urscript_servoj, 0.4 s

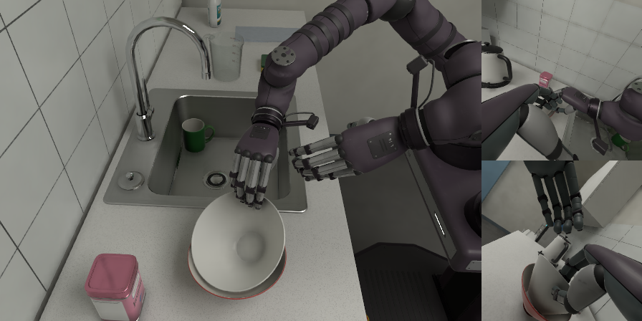R joints -11 49 27 74 34 30 -83, 640 221 321, 13 51 -85, 17 83 52, 0, tips 17 35 138, 20 49 141, 5 45 140, -12 44 136, -27 45 119. L joints 42 -21 47 127 26 15 33, 520 167 437, 39 -67 -63, -82 -57 10, 114, tips 15 24 137, 21 -109 141, 4 -109 141, -13 -110 136, -28 -111 118. Torso joints 525. Camera 654 709 870, 3 -74 -67, -100 -5 1
servoj([-0.1886, 0.8639, 0.4680, 1.2896, 0.5890, 0.5316, -1.4572]) # right
rq_move(255) # right
set_thumb([0.017, 0.035, 0.138]) # right
set_index([0.020, 0.049, 0.141]) # right
set_middle([0.005, 0.045, 0.140]) # right
set_ring([-0.012, 0.044, 0.136]) # right
set_little([-0.027, 0.045, 0.119]) # right
servoj([0.7377, -0.3663, 0.8144, 2.2252, 0.4508, 0.2616, 0.5736]) # left
rq_move(0) # left
set_thumb([0.015, 0.024, 0.137]) # left
set_index([0.021, -0.109, 0.141]) # left
set_middle([0.004, -0.109, 0.141]) # left
set_ring([-0.013, -0.110, 0.136]) # left
set_little([-0.028, -0.111, 0.118]) # left
set_torso([0.525])

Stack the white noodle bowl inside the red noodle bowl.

servoj([-0.1906, 0.8637, 0.4652, 1.2912, 0.5856, 0.5304, -1.4524]) # right
set_thumb([0.009, 0.061, 0.127]) # right
set_index([0.018, 0.028, 0.129]) # right
set_middle([0.005, 0.036, 0.134]) # right
set_ring([-0.011, 0.036, 0.132]) # right
set_little([-0.027, 0.044, 0.119]) # right
